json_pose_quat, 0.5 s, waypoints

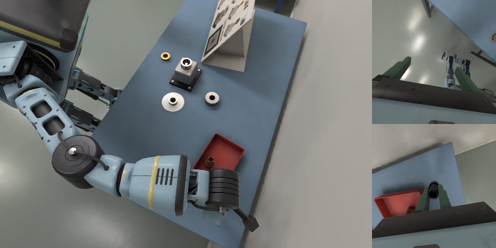R 635 -554 939, 13 -7 -99, -48 -88 0, 21. L 302 384 1083, 0 0 -100, 0 -100 0, 110. Base. Camera 526 -622 1616, 0 44 -90, 100 3 2
{"right": {"position": [0.635, -0.554, 0.939], "rotation": [0.016, 0.966, -0.246, 0.072], "gripper": 0.021}, "left": {"position": [0.302, 0.384, 1.083], "rotation": [0.000, -1.000, 0.000, 0.000], "gripper": 0.110}, "base": [0.000, 0.000, 0.000]}

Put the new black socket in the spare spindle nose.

{"right": {"position": [0.610, -0.450, 0.977], "rotation": [0.013, 0.974, -0.215, 0.071], "gripper": 0.014}, "left": {"position": [0.301, 0.384, 1.082]}}
